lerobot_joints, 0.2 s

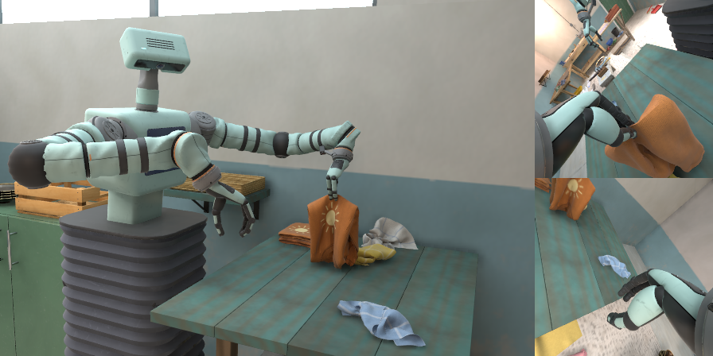R joints 40 82 -29 120 97 -70 37, 459 -277 1034, 1 0 -100, 86 50 1, 31, tips 13 17 104, 18 61 105, 4 61 105. L joints 63 57 -40 79 135 -103 -25, 532 240 1026, 0 8 -100, -3 100 8, 0, tips 13 -28 104, 18 -39 105, 3 -39 106. Torso joints 282. Base. Camera 945 -1202 1324, -40 90 -16, 91 41 3
{"right_j1.pos": 40.2, "right_j2.pos": 82.2, "right_j3.pos": -29.3, "right_j4.pos": 120.3, "right_j5.pos": 97.0, "right_j6.pos": -69.7, "right_j7.pos": 37.3, "right_grip.pos": 39, "right_thumb_x.pos": 12.8, "right_thumb_y.pos": 17.4, "right_thumb_z.pos": 104.3, "right_index_x.pos": 17.6, "right_index_y.pos": 61.1, "right_index_z.pos": 105.4, "right_middle_x.pos": 3.6, "right_middle_y.pos": 61.4, "right_middle_z.pos": 105.2, "left_j1.pos": 63.4, "left_j2.pos": 56.9, "left_j3.pos": -40.2, "left_j4.pos": 78.6, "left_j5.pos": 134.8, "left_j6.pos": -102.9, "left_j7.pos": -25.4, "left_grip.pos": 0, "left_thumb_x.pos": 12.8, "left_thumb_y.pos": -27.5, "left_thumb_z.pos": 104.4, "left_index_x.pos": 17.8, "left_index_y.pos": -39.5, "left_index_z.pos": 104.6, "left_middle_x.pos": 2.9, "left_middle_y.pos": -38.8, "left_middle_z.pos": 105.8, "t1.pos": 281.6, "forward.pos": 0.0, "left.pos": 0.0, "turn_left.pos": 0.0}

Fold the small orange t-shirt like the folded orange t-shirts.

{"right_j1.pos": 40.5, "right_j2.pos": 81.0, "right_j3.pos": -31.7, "right_j4.pos": 118.9, "right_j5.pos": 95.9, "right_j6.pos": -69.0, "right_j7.pos": 36.5, "right_grip.pos": 39, "right_thumb_x.pos": 12.7, "right_thumb_y.pos": 17.5, "right_thumb_z.pos": 104.3, "right_index_x.pos": 17.5, "right_index_y.pos": 60.9, "right_index_z.pos": 105.4, "right_middle_x.pos": 3.8, "right_middle_y.pos": 61.9, "right_middle_z.pos": 105.8, "left_j1.pos": 62.7, "left_j2.pos": 55.2, "left_j3.pos": -40.8, "left_j4.pos": 76.0, "left_j5.pos": 134.0, "left_j6.pos": -102.8, "left_j7.pos": -26.9, "left_grip.pos": 0, "left_thumb_x.pos": 17.8, "left_thumb_y.pos": -66.4, "left_thumb_z.pos": 82.1, "left_index_x.pos": 13.6, "left_index_y.pos": -14.0, "left_index_z.pos": 88.4, "left_middle_x.pos": 5.3, "left_middle_y.pos": -25.5, "left_middle_z.pos": 97.0, "t1.pos": 305.6, "forward.pos": 0.0, "left.pos": -0.1, "turn_left.pos": 0.0}
